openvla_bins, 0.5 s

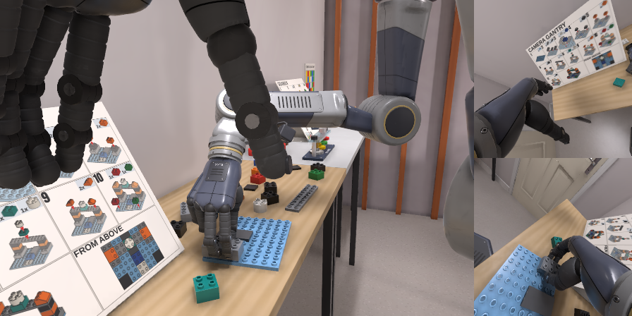R -17 142 508, 5 97 26, -30 26 -92, 25, tips 15 25 124, 24 65 125, 6 66 125, -10 43 56, -22 42 51. L -41 -2 158, 6 96 26, 98 0 -21, 96, tips 15 12 123, 21 -106 124, 4 -106 125, -13 -107 122, -28 -104 102. Base. Camera 296, -5 -96 -26

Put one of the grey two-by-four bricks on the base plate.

129 133 129 128 128 128 27 128 125 130 128 130 129 128 130 129 128 128 128 128 128 128 128 128 128 128 128 128 255 128 128 128 128 128 128 128 128 128 128 128 128 128 128 128 128 128 128
